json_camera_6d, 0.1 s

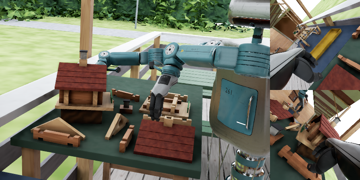R -198 7 1528, -17 97 -16, -18 -19 -97, 33, tips 15 23 124, 21 70 125, 4 71 125. L 74 84 1046, -8 96 27, 36 -22 90, 28, tips 15 -25 125, 21 -68 125, 4 -68 125. Base. Camera 497, 8 -96 -27
{"right": {"position": [-0.198, 0.007, 1.528], "rotation": [0.968, 0.137, -0.209, -0.182, -0.186, -0.965], "gripper": 0.033, "thumb": [0.015, 0.023, 0.124], "index": [0.021, 0.070, 0.125], "middle": [0.004, 0.071, 0.125]}, "left": {"position": [0.074, 0.084, 1.046], "rotation": [-0.927, -0.173, 0.332, 0.365, -0.221, 0.905], "gripper": 0.028, "thumb": [0.015, -0.025, 0.125], "index": [0.021, -0.068, 0.125], "middle": [0.004, -0.068, 0.125]}, "base": [0.000, 0.000, 0.000]}

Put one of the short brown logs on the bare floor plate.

{"right": {"position": [-0.199, 0.011, 1.529], "rotation": [0.968, 0.137, -0.210, -0.183, -0.185, -0.965], "gripper": 0.033, "thumb": [0.015, 0.023, 0.124], "index": [0.021, 0.071, 0.125], "middle": [0.004, 0.070, 0.125]}, "left": {"position": [0.074, 0.084, 1.046], "rotation": [-0.927, -0.173, 0.332, 0.365, -0.221, 0.905], "gripper": 0.028, "thumb": [0.015, -0.026, 0.125], "index": [0.021, -0.068, 0.125], "middle": [0.004, -0.068, 0.125]}, "base": [0.000, 0.000, 0.000]}
